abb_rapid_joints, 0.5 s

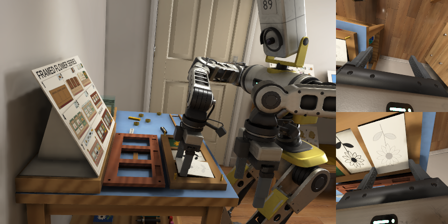R joints 97 -19 -108 50 -79 81 -98, 475 129 44, 10 -9 -99, 25 97 -6, 84. L joints 122 68 -121 104 -79 86 -162, 416 355 102, 0 0 -100, 25 97 0, 98. Torso joints 286. Base. Camera 783 739 403, -36 -89 -28, -93 34 10
T_ROB_R: MoveAbsJ [97.5,-19.5,-108.3,50.0,-78.6,81.3,-97.8], vmax, fine, tool0;
T_ROB_R: g_MoveTo 83.9;
T_ROB_L: MoveAbsJ [121.7,68.4,-121.2,104.2,-79.4,85.9,-162.3], vmax, fine, tool0;
T_ROB_L: g_MoveTo 98.0;
Set_torso [286.5];
Set_base [0.0,0.0,0.0];

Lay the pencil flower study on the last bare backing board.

T_ROB_R: MoveAbsJ [97.3,-16.4,-108.2,55.8,-79.9,77.0,-95.2], vmax, fine, tool0;
T_ROB_R: g_MoveTo 78.1;
Set_base [0.1,0.0,0.0];
